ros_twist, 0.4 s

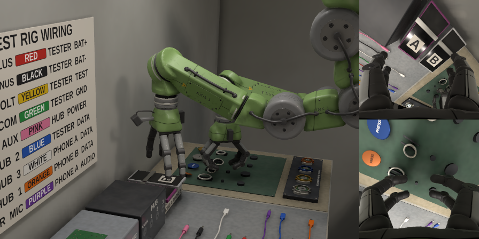R 422 101 841, -2 1 -100, -60 -80 0, 41, tips 18 -29 130, 18 29 130, -18 29 131, -18 -29 131. L 434 357 932, 1 0 -100, 88 -48 1, 126, tips 18 74 147, 18 -74 147, -18 -74 147, -18 74 147. Base. Camera -363 1279 1412, 61 -74 -29, -77 -64 2

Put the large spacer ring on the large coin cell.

right_twist: {linear: {x: 0.053, y: 0.095, z: -0.035}, angular: {x: -0.04, y: -0.03, z: 0.25}}
right_gripper: {position: 0.041}
right_thumb: {thumb_x: 0.000, thumb_y: 0.000, thumb_z: 0.000}
right_index: {index_x: 0.000, index_y: 0.000, index_z: 0.000}
right_middle: {middle_x: 0.000, middle_y: 0.000, middle_z: 0.000}
right_ring: {ring_x: 0.000, ring_y: 0.000, ring_z: 0.000}
left_twist: {linear: {x: 0.000, y: 0.000, z: 0.000}, angular: {x: 0.00, y: 0.00, z: 0.00}}
left_gripper: {position: 0.126}
left_thumb: {thumb_x: 0.000, thumb_y: 0.000, thumb_z: 0.000}
left_index: {index_x: 0.000, index_y: 0.000, index_z: 0.000}
left_middle: {middle_x: 0.000, middle_y: 0.000, middle_z: 0.000}
left_ring: {ring_x: 0.000, ring_y: 0.000, ring_z: 0.000}
cmd_vel: {linear: {x: 0.000, y: 0.000}, angular: {z: 0.000}}
